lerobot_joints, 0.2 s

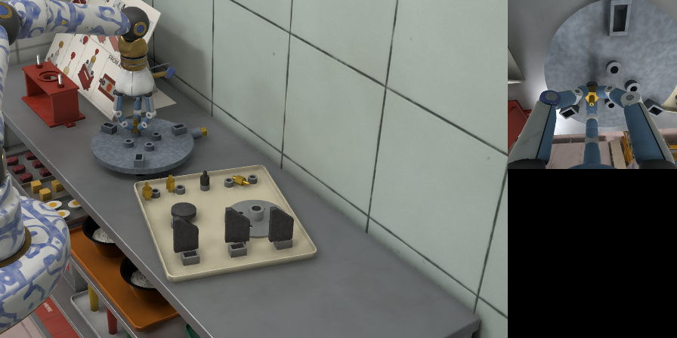R joints -58 66 -65 76 60 74 126, 572 233 69, 0 0 -100, -70 -71 0, 12, tips 0 -14 146, 11 7 146, -13 6 146. Torso joints 528. Base. Camera -469 -1195 1040, 60 60 -53, 72 -69 4
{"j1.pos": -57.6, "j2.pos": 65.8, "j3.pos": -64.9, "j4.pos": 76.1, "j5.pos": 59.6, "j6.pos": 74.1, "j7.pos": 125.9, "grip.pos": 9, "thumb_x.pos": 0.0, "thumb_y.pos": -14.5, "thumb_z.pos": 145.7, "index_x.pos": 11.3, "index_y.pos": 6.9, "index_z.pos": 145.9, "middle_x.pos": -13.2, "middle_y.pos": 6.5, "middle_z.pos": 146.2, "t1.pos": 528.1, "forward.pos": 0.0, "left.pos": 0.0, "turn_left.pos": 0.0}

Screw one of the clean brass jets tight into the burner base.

{"j1.pos": -58.1, "j2.pos": 67.9, "j3.pos": -68.1, "j4.pos": 75.5, "j5.pos": 62.2, "j6.pos": 75.9, "j7.pos": 152.8, "grip.pos": 0, "thumb_x.pos": 0.0, "thumb_y.pos": -4.4, "thumb_z.pos": 140.7, "index_x.pos": -1.8, "index_y.pos": -0.1, "index_z.pos": 137.9, "middle_x.pos": 0.3, "middle_y.pos": -1.0, "middle_z.pos": 138.3, "t1.pos": 528.4, "forward.pos": -0.1, "left.pos": 0.0, "turn_left.pos": 0.0}
